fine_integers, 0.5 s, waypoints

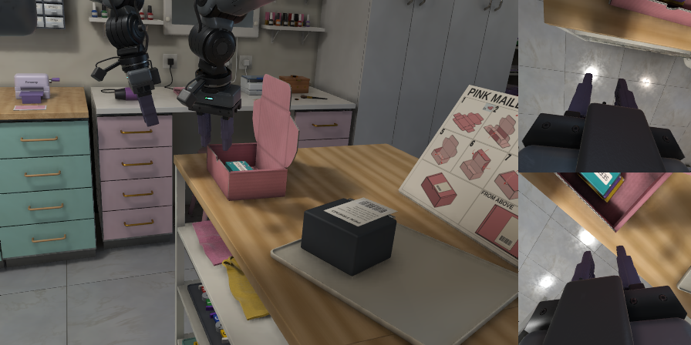R 451 -65 1003, 21 14 -97, 45 -89 -3, 37. L 451 179 1000, 20 -14 -97, -43 -90 4, 37. Base. Camera -176 -792 1276, 68 65 -33, 70 -71 6
45135,-6492,100296,-29504,-6878,-3594,3668,45087,17932,100044,29539,-6646,3531,3712,0,0,0

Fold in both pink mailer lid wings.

45104,-6502,100280,-29515,-6883,-3568,3668,45047,17916,100039,29535,-6644,3542,3712,3201,7948,-2893
